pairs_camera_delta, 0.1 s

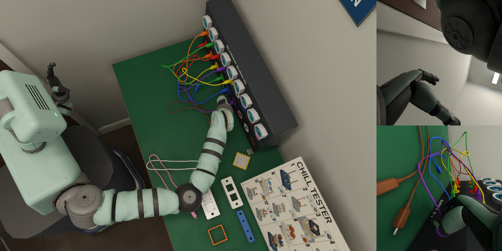R 173 -86 1118, 56 5 83, -36 -89 29, 0, tips 24 45 83, 16 46 87, 5 36 57. L -470 -172 977, 68 -10 -73, 45 84 30, 81, tips 13 10 103, 18 -89 104, 3 -90 105. Base. Camera 1875, 0 -31 -95

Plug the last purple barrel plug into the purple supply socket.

R: position x=+7 y=+0 z=-1 rotation rx=+0.0 ry=+0.0 rz=+0.3 grip=+1 thumb thumb_x=-5 thumb_y=+10 thumb_z=-5 index index_x=+3 index_y=-13 index_z=-7 middle middle_x=+0 middle_y=+0 middle_z=-1 | L: position x=+0 y=+0 z=+0 rotation rx=+0.1 ry=-0.1 rz=+0.0 thumb thumb_x=+0 thumb_y=+0 thumb_z=+0 index index_x=+0 index_y=+0 index_z=+0 middle middle_x=+0 middle_y=+0 middle_z=+0 | base forward=+0 left=+0 turn_left=+0.0
